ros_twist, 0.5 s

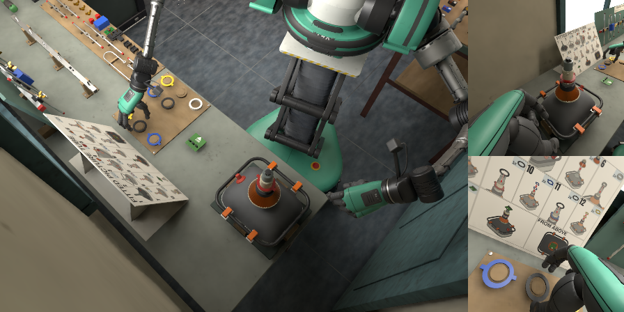R 456 -516 41, 6 12 -99, 89 -46 0, 58, tips 15 10 125, 24 83 126, 6 83 125, -9 40 66, -21 39 60. L 512 198 266, -30 -37 -88, -78 62 1, 21, tips 15 -21 125, 15 -72 125, 6 -43 74, -10 -40 66, -21 -39 60. Base. Camera 932 95 1152, -40 -19 -90, -42 91 0

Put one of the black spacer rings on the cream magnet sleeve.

right_twist: {linear: {x: 0.000, y: 0.000, z: -0.039}, angular: {x: 0.00, y: 0.00, z: 0.00}}
right_gripper: {position: 0.058}
right_thumb: {thumb_x: 0.000, thumb_y: 0.000, thumb_z: 0.000}
right_index: {index_x: 0.000, index_y: 0.000, index_z: 0.000}
right_middle: {middle_x: 0.000, middle_y: 0.000, middle_z: 0.000}
right_ring: {ring_x: 0.000, ring_y: 0.000, ring_z: 0.000}
right_little: {little_x: 0.000, little_y: 0.000, little_z: 0.000}
left_twist: {linear: {x: 0.000, y: 0.000, z: 0.000}, angular: {x: 0.00, y: 0.00, z: 0.00}}
left_gripper: {position: 0.021}
left_thumb: {thumb_x: 0.000, thumb_y: 0.000, thumb_z: 0.000}
left_index: {index_x: 0.000, index_y: 0.000, index_z: 0.000}
left_middle: {middle_x: 0.000, middle_y: 0.000, middle_z: 0.000}
left_ring: {ring_x: 0.000, ring_y: 0.000, ring_z: 0.000}
left_little: {little_x: 0.000, little_y: 0.000, little_z: 0.000}
cmd_vel: {linear: {x: 0.000, y: 0.000}, angular: {z: 0.000}}
